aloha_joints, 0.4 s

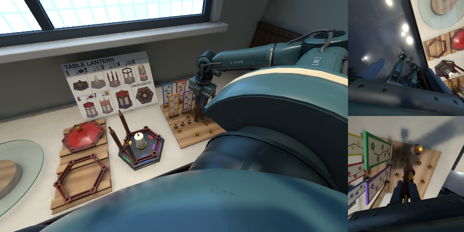R joints 72 97 -91 106 -94 71 101, 315 -514 918, 1 -1 -100, -100 2 -1, 16. L joints 141 63 -110 120 -57 102 -95, 329 262 1200, -1 0 -100, 48 -88 0, 110. Torso joints 445. Base. Head -49 48. Camera 81 -60 1371, 44 -51 -74, -76 -66 0
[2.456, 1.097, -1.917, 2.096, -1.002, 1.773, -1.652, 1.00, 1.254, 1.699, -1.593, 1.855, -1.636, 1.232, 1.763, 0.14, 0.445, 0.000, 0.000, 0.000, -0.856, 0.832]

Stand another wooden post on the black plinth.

[2.456, 1.097, -1.917, 2.095, -1.002, 1.773, -1.652, 1.00, 1.289, 1.684, -1.480, 2.047, -1.634, 1.384, 1.845, 0.00, 0.445, 0.000, 0.000, 0.000, -0.855, 0.832]
